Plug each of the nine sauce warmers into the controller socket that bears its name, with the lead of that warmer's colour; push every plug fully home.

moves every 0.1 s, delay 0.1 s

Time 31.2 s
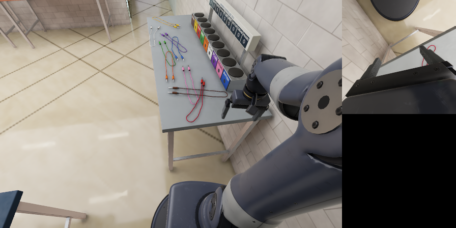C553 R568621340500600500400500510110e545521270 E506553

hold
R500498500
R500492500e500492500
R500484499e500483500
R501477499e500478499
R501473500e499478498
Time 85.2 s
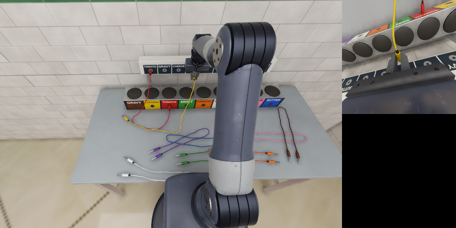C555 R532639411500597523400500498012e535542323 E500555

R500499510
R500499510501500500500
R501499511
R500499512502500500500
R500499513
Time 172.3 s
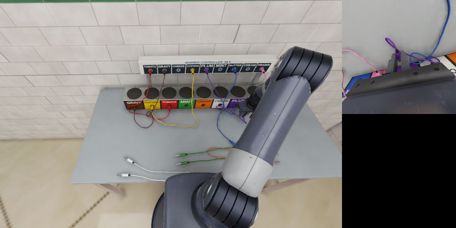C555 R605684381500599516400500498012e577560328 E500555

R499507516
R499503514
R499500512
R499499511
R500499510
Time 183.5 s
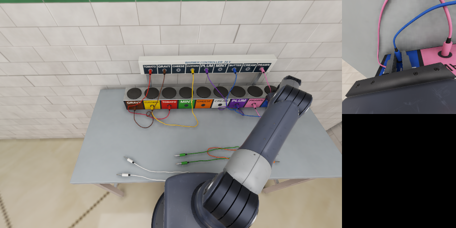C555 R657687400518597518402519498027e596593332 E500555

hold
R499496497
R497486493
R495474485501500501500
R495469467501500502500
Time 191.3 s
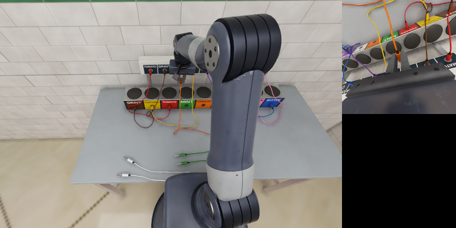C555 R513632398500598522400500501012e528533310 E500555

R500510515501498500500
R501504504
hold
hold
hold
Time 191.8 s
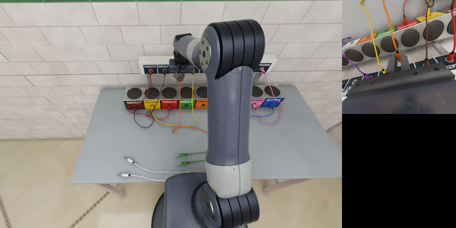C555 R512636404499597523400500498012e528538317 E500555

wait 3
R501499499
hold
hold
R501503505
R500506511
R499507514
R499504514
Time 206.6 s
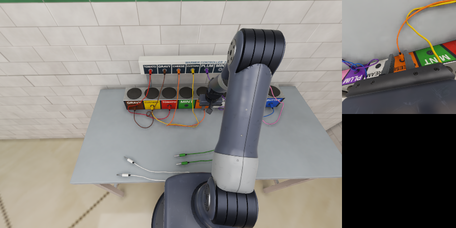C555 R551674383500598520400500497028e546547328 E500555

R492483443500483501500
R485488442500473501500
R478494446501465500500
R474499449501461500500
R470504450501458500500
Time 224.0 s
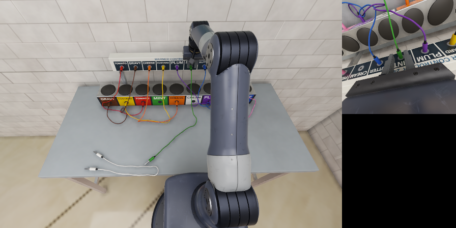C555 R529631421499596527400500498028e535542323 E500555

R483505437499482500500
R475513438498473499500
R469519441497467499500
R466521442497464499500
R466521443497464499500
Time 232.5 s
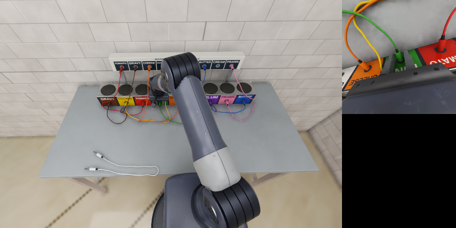C555 R484687403499598520400500498028e507568337 E500555

R501474486
R502469468
R501471452500499500500
R496474443500497500500
R489477440500495500500
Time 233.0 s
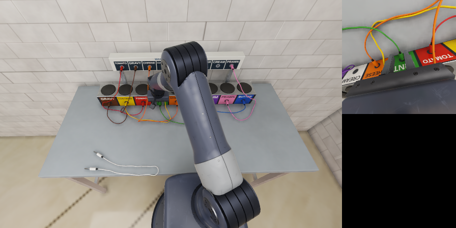C555 R484675391499598521400500497028e508554327 E500555

R476483442500489500500
R463490446501484500500
R453496452501481500500
R448499457500479500500
R446501461500478500500
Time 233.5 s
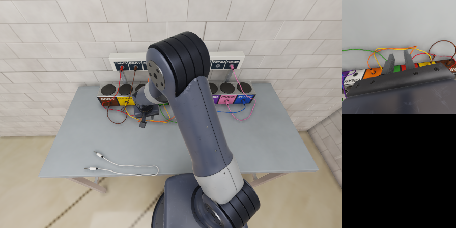C555 R468667362494597522403500475028e502541310 E500555

R444502462500478501500
R444503464500479501500
R443505464500479500500
R442509464500478500500
R445512465499478501500
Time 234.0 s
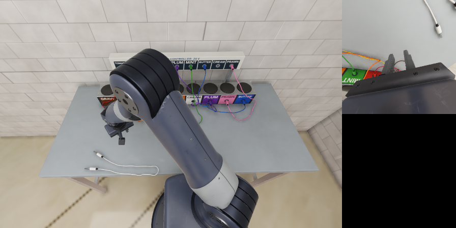C555 R438669341486597519421501439028e488545300 E500555

R448518465499479501500
R453522468500480500500
R463521474500483500500
R476516483500489501500
R489509492500495501500
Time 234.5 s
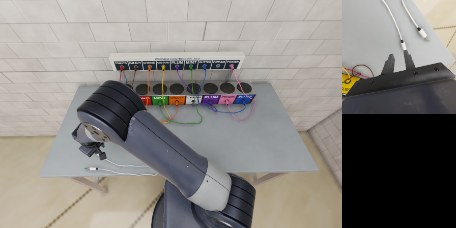C555 R412679324481598512449501414028e473557294 E500555

hold
hold
R501499500
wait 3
R502499501
hold
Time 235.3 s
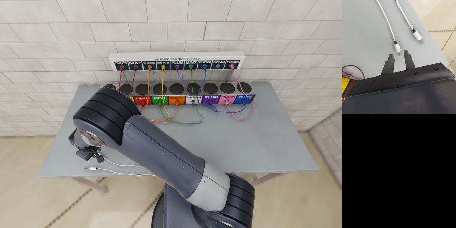C555 R408681322480597511453501412028e470559293 E500555

R501499500
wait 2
R501512501499501500500
R501524502499502500500
R501527502
R500522501500501501500
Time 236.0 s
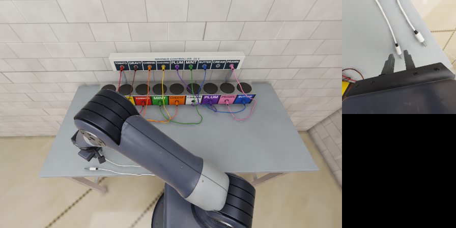C555 R409686323481598510452500412028e468563294 E500555

R501516500
R501508500
R501502500
hold
R501500500500500500472
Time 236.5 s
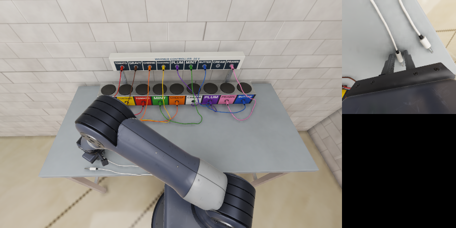C555 R409694323480597511451499413028e466568296 E500555

hold
hold
hold
R500500499
hold
hold
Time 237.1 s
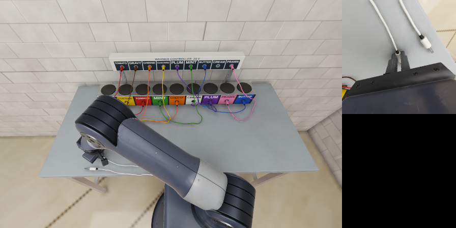C555 R409694323480597511451500413012e466568296 E500555

hold
R501486499
R501470499
R501453500
R501442500
R504437501
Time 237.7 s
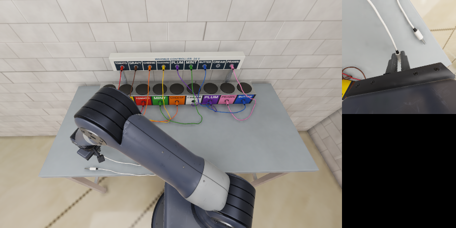C555 R409679323480597511451499413012e470560294 E500555

R509436502
R519439505
R529443508
R537450511
R543455513500500499500
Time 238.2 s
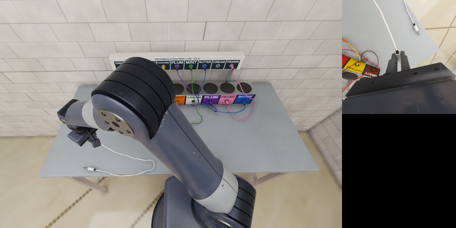C555 R420644327480597511451499413012e493536288 E500555

R548460514
R551464514
R555469516
R557474516500501500500
R560479517
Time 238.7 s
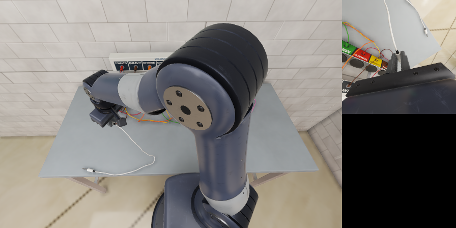C555 R445627334480597511451499413012e512526284 E500555

R561484518500502499500
R561489519500502499500
R562493519500502499500
R563497518500502499500
R563500518500503499500
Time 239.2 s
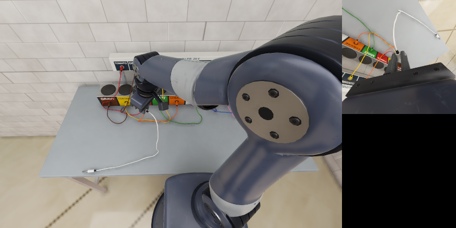C555 R481620344481598511448499415012e531521275 E500555

R564502519501503500500
R563503519501503500500
R563504520500503499500
R564504520
R564504520500502499500
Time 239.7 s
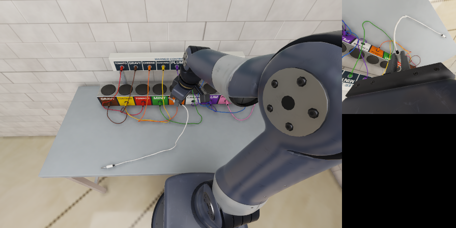C555 R511621353481597512444499417012e536520274 E500555

R563504520501504499500
R562504523501506499500
R560505528500508499500
R557506535500513499500
R552506542500518499500
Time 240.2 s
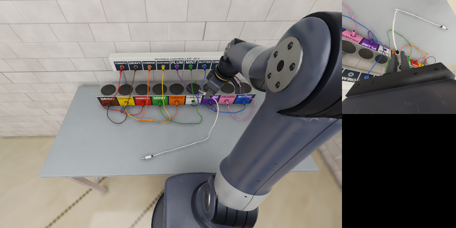C555 R544623366482597514435499424012e542522284 E500555

R545506550500524499500
R535507555500528499500
R527508560500532499500
R521509563501534499500
R516511560501532499500
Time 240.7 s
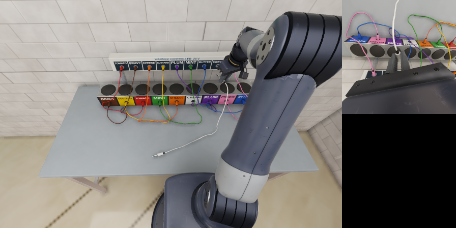C555 R564627397493598520405499470012e550534311 E500555

R513512555501527500500
R507514543501517500500
R502515530501508500500
R500510515
hold
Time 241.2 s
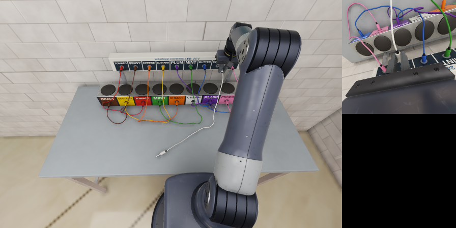C555 R568633416499598521400500497012e552545325 E500555

hold
R500500499
hold
hold
hold
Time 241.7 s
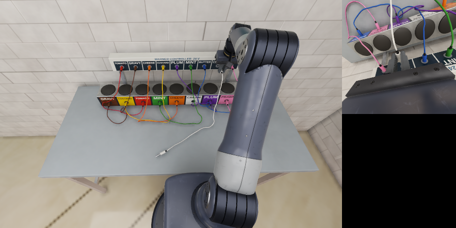C555 R568634417499598522400500497012e552546326 E500555

R499499498
hold
hold
hold
R501506502
R502513504
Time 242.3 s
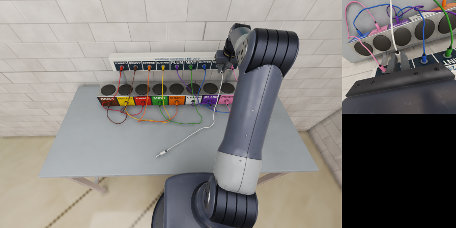C555 R568634417499598522400500497012e552546326 E500555

R502514505500501499500
R502509506
R501504508
R500501509
R500500510
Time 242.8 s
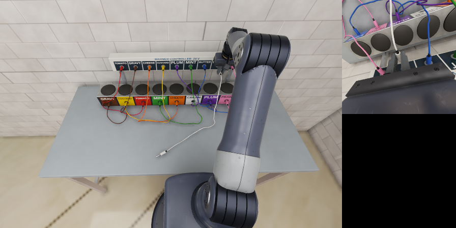C555 R569639421500598522400500498012e552551330 E500555

R500499510501500500500
R500499511
R500498514502500500500
R500499515502500500500
R500499514502500500500
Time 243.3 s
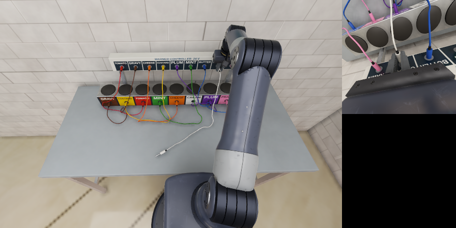C555 R568639428500597523400500498012e552556335 E500555

R500499515503500500500
R500499515504500500500
R500499512
hold
hold
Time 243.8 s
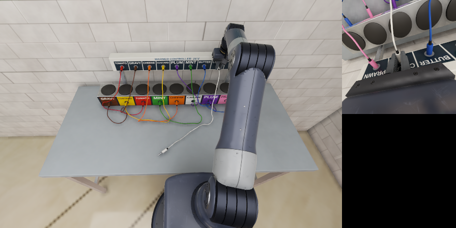C555 R568639432500597523400500498012e553560339 E500555

R500499507
R500499503504500500516
R500499502
hold
hold
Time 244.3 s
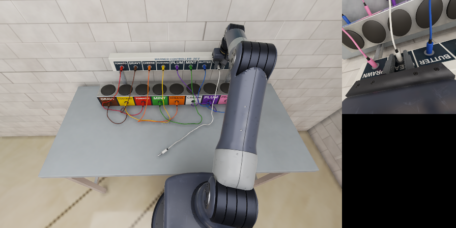C555 R568640432500597525400500498028e552559337 E500555

R501496497
R501487493
R500477486
R500478470
R499485455500499500500
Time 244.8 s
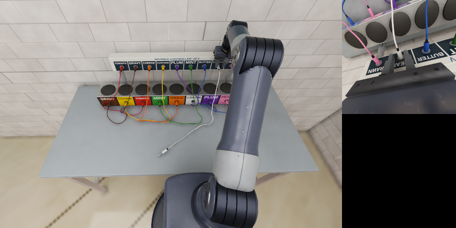C555 R568633427500596526400500498028e552554333 E500555

R492494445500493500500
R482502443499486500500
R470510445498478500500
R461515450498472499500
R457518453497469499500
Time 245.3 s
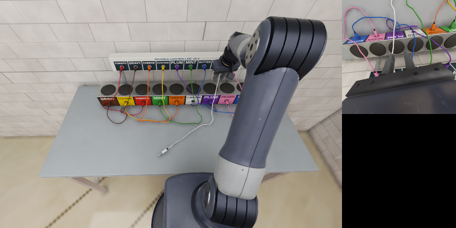C555 R559634399493597525404500473028e549536314 E500555

R456519454497468499500
R457519455498468499500
R457518455498468499500
R457519453498467499500
R458519454498468499500
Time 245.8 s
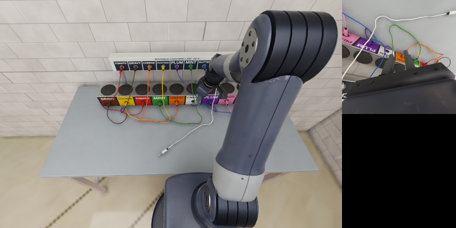C555 R535644375485598514436501423028e541529305 E500555

R458519454498468498500
R458519454499468498500
R459521455499468499500
R460525456499467499500
R463531459500467499500
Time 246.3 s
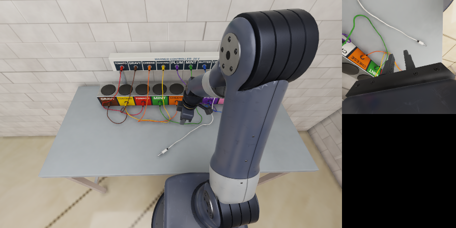C555 R512655350483599501492500400028e532528301 E500555

R466537462500466499500
R470542466500467500500
R474544471500470500500
R482536479500477500500
R488526486500484501500
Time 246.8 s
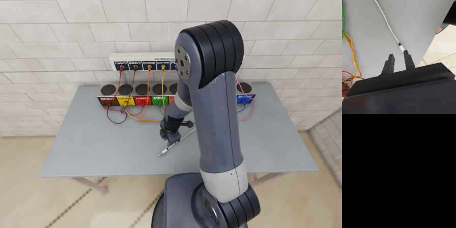C555 R495678330488599492553500415028e513539313 E500555

R495512493500492501500
R500503498
hold
hold
hold
hold
